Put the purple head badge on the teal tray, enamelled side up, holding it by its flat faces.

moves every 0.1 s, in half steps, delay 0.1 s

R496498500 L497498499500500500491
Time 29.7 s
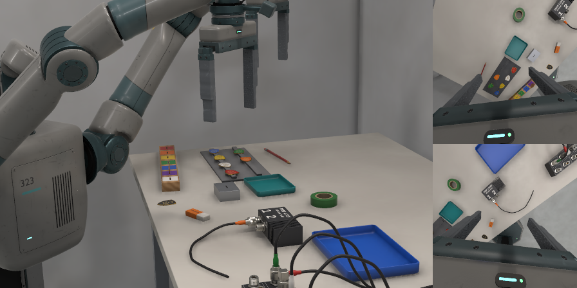C515 R505574597500600500442500418128e428543591 L530565701500600500442500418128e472537749

L483506498500504500500
L462518499500512500484
L430534499500522500500
L400552498500532500483
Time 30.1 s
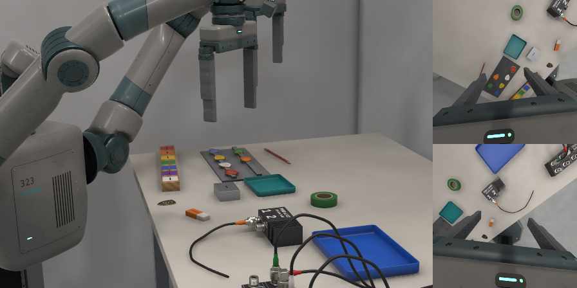C515 R505574597500600500442500418128e428543591 L527568701500600500439500421103e471538751

L378564496500538500500
L369572497500542500482
R496500498 L368576495498542501500
L371578496499542503483
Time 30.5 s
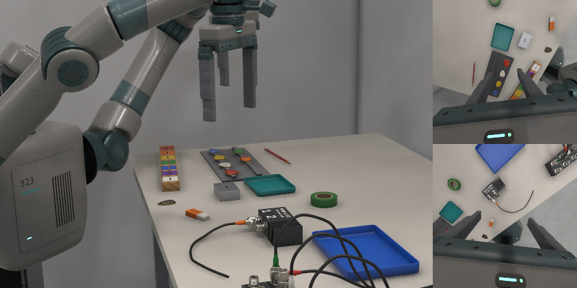C515 R505574597500600500442500418128e428543591 L507579700501600501423501437068e466545764

L372580495499542503500
L373582496499544503483
L375586495499544503500
L378590496499544503500
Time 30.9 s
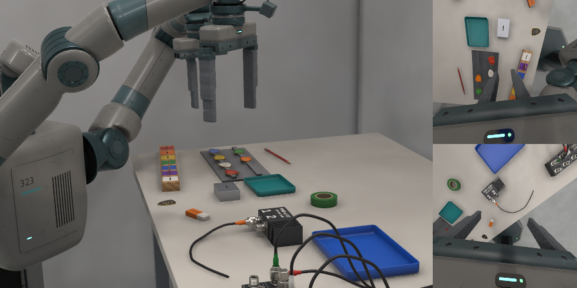C515 R505574597500600500442500418128e428543591 L485594700501600500409501458034e463554775

L392592497499540503500
L408592497499536503500
L432580498499530503500
L455566498499524503500e526534508
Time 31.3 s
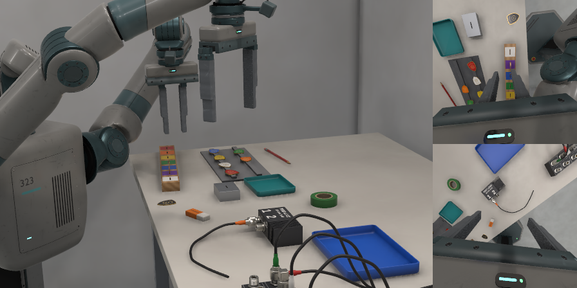C515 R505574597500600500442500418128e428543591 L467612699501600500401501483034e464563782

L476544498499516503500
hold
hold
hold
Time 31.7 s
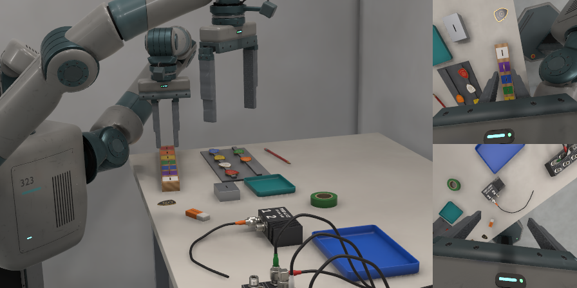C515 R505574597500600500442500418128e428543591 L464617699500600500401500490034e466566782

hold
hold
hold
L496498500
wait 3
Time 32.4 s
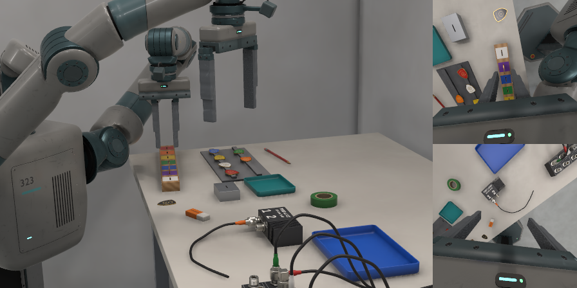C515 R505574597500600500442500418128e428543591 L464617699500600500401500490034e467566782

R496500500
R496510500e504516502 L497508499e502512499
R496526500e504534502 L497526499e502528499
R497544499e503546501 L497544499e503546498
R497554499e500550496 L497554499e504552500
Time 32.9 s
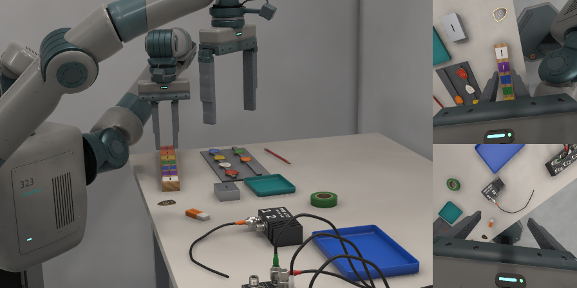C515 R505576597500600500442500418128e428545591 L464619699500600500401500490034e466568782

R497554499e498550497 L497552499e504554500
R495542499e506554506 L497542499e502548499
R495524499e509544511 L497524499e499534498
Re510528510 Le499518498
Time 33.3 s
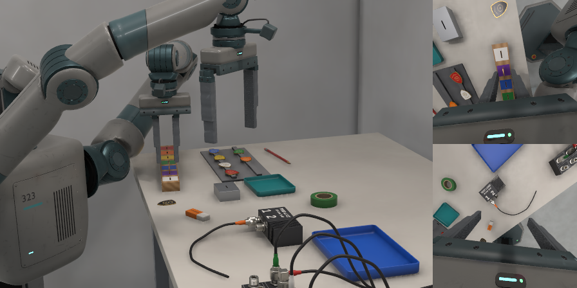C515 R505585597500600500442500418128e427553590 L464628699500600500401500490034e467576782

hold
R496500500
hold
hold
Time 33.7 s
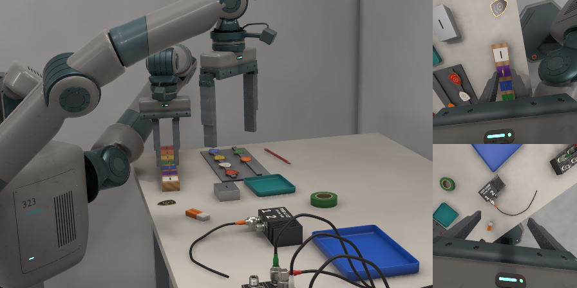C515 R505587597500600500442500418128e428556591 L464630699500600500401500490034e466578782

L499500498502500499488
L501500497502500499482
hold
L500500500
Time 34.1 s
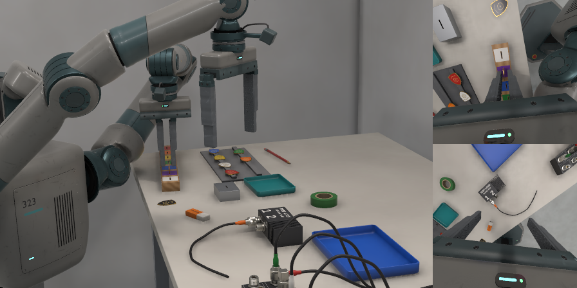C515 R505587597500600500442500418128e428556591 L464630699500600501401500490016e466577782

hold
L498500501500500500484
L497498499
hold
